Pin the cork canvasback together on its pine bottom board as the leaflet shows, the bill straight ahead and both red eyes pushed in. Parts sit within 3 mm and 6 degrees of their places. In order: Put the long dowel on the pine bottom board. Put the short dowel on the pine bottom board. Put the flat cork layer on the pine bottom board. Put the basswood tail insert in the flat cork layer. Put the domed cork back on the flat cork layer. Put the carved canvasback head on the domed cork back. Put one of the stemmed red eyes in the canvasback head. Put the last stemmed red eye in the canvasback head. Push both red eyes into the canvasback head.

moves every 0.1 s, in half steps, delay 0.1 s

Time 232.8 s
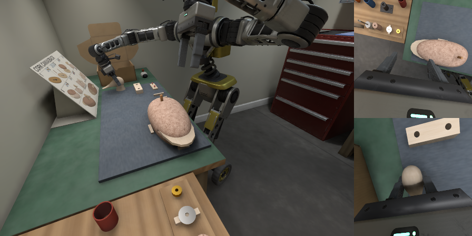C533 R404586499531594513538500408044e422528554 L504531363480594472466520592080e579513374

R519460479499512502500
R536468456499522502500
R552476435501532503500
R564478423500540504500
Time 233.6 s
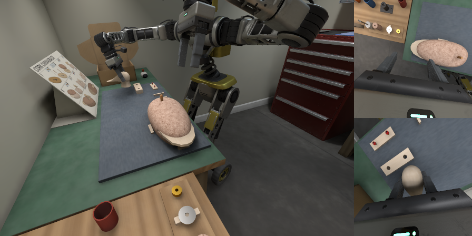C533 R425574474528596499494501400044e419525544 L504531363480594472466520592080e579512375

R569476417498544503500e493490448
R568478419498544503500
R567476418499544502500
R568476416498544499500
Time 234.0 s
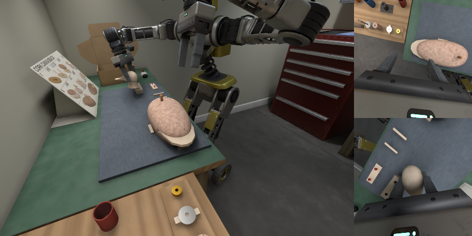C533 R441568456523597490462500408044e418523530 L504531363480594472466520592080e580511375

R569476417497544498500
R568476419495544497500
R567474418496544495500
R567476418496544495500
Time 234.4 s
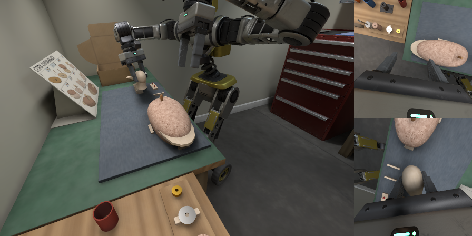C533 R456563438520596481433499425044e421521513 L504531363480594472466520592080e580511375

R568476419495544497500e527476419
R566476420495542497500e533472420
R563478425495540497500e537474427
R550490439496534495500e533486441
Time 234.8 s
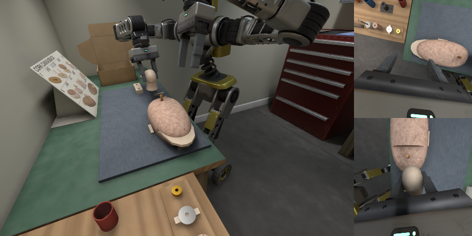C533 R471558420515595472413499451044e428515495 L504531363480594472466520592080e580512375

R536504456497524498500e525496459
R518516476497514498500e515502477
R508522491e504510493
R501514498
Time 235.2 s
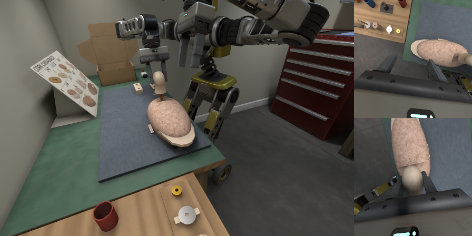C533 R478560412512594468406500465044e432515489 L504531363480594472466520592080e579512375

hold
hold
hold
R500502500
hold
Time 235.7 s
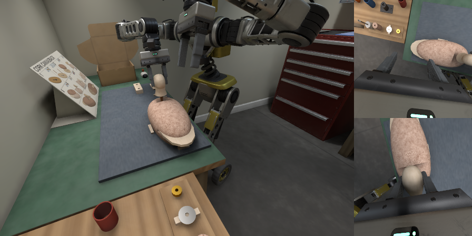C533 R478561412512594468406500465044e432516489 L504531363480594472466520592080e579512375

R502504501502500501500
R501506503
R499508502
R500510500
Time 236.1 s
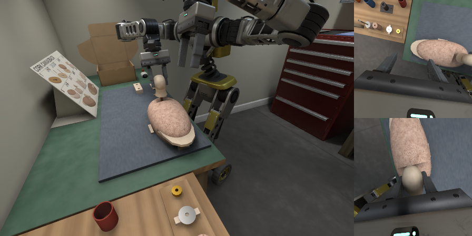C533 R478562412512594468406500465044e432516489 L504531363480594472466520592080e579512375

R500510500
R500510500
R500510500
R500510500
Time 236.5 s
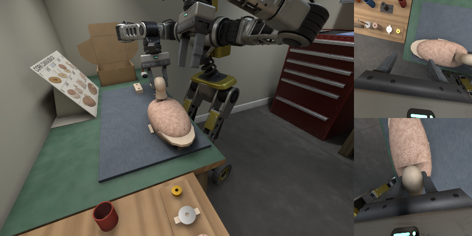C533 R478564412512594468406500465044e432518489 L504531363480594472466520592080e579512375

R500510500
R500510500
R500510500
R500510500
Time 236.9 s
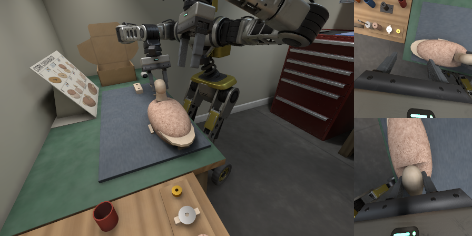C533 R478567412512594468406500465044e432519489 L504531363480594472466520592080e579512375

R500510500
R500508500
R500508500
R500508500
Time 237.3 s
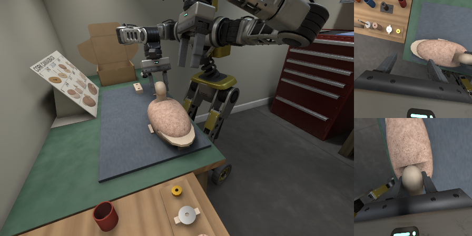C533 R478569412512594468406500465044e432520489 L504531363480594472466520592080e579512375

R500506500
hold
R500504500500500500500
hold
hold
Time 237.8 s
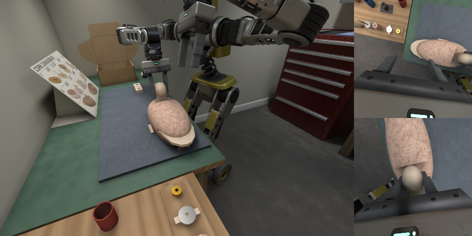C533 R479569412511594468406499465044e432520489 L504531363480594472466520592080e579512375

R500500500
hold
hold
hold
R500500500500500500522
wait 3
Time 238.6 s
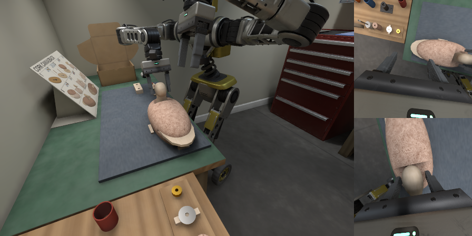C533 R478570412511594468406499465066e432520489 L504531363480594472466520592080e579512375

R499498502
R498490503
R497476510
R496456516
R494442519
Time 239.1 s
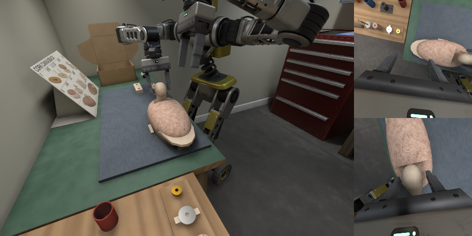C533 R478566414511594468406499465066e431517491 L504531363480594472466520592080e579512375

R494436519
R494442515
R496458507
R499476502
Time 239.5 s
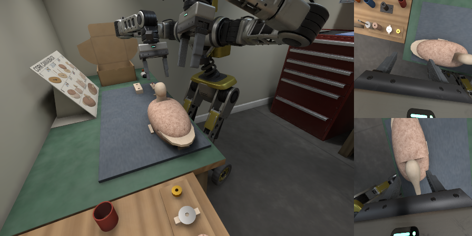C533 R477553417511594468406499465066e430511493 L504531363480594472466520592080e579512375

R502490501
hold
hold
hold
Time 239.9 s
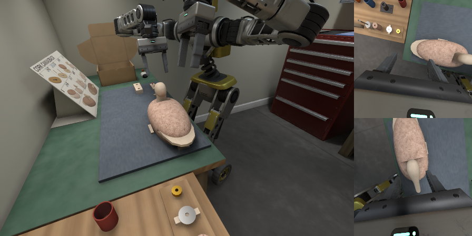C533 R477551417511594468406499465066e430511493 L504531363480594472466520592080e579512375

B499500491
B498500475
R497500501 B496500460
L496500503 B496500454
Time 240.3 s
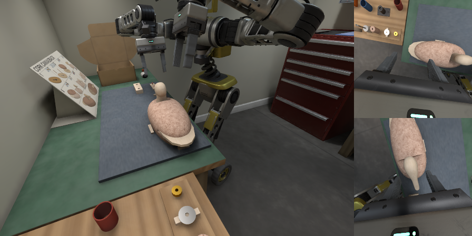C533 R472551422509594467404499472066e431511501 L496531366478594474472520594080e572512373

R499500502 B496500459
B498500474
L502500497 B497500491
R502500497 L504500497 B491500500
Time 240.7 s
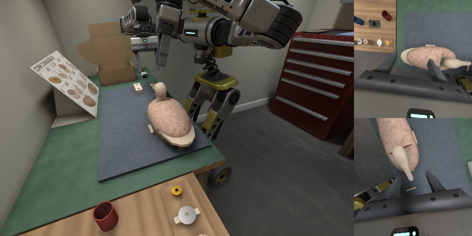C533 R466551429506594466402500480066e432511512 L485531372476594476481520596080e562512371

B485500502
R503498502 B487500501
B494500495
L495502497 B499500480
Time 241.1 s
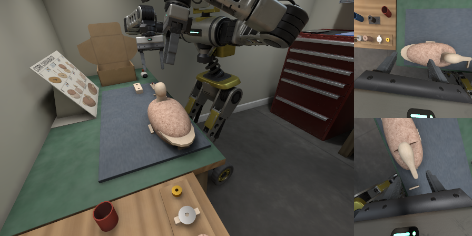C533 R471550432506594466402499480066e437511514 L490530374475594476481520596080e566512374

B498500463
B496500452
R501498503 L501498503 B496500453
B497501464
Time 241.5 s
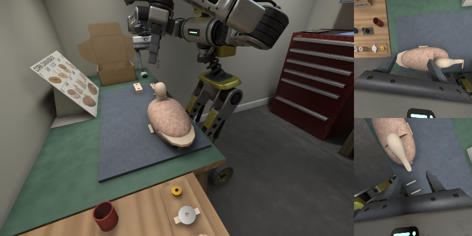C533 R464551443502594466400499493066e440511529 L475530383473594479493520598080e550512373

B498501482
hold
hold
hold
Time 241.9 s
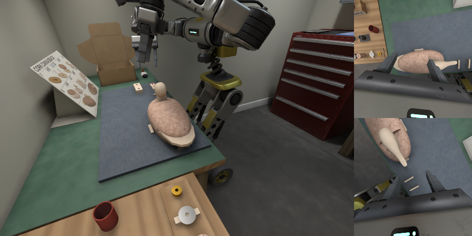C533 R462551445501594466400499496066e442511532 L472531385472594480496520598080e547512372

L500500500
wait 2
R500506509497498498495
R497514521492494498500
R496526539484490496495
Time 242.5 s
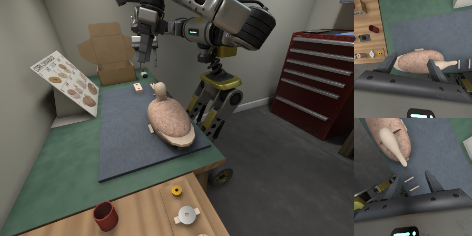C533 R462552446502593464400500495061e441513536 L472531385472594480496520598080e547512372

R496536555478484494500
R497544571473480492495
R497548579471480491500
R496550580468480491495
